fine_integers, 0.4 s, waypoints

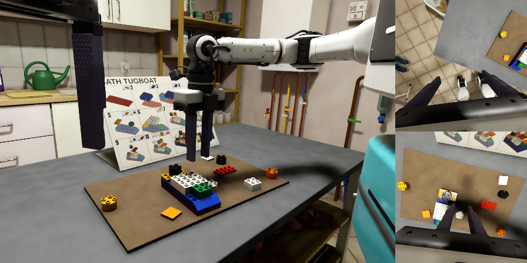R 424 -337 91, 1 0 -100, -49 -87 0, 38. L 430 99 234, 0 0 -100, 0 -100 0, 128. Base. Camera 236 251 318, 30 -92 -26, -95 -32 3
42412,-33664,9106,-30374,7904,-110,3751,42976,9892,23420,31400,16,-10,12800,0,0,0

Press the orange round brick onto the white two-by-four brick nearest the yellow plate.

30131,-41309,7219,-31222,3543,26,3751,42942,9869,23431,31410,14,6,12800,-15,-5,-3
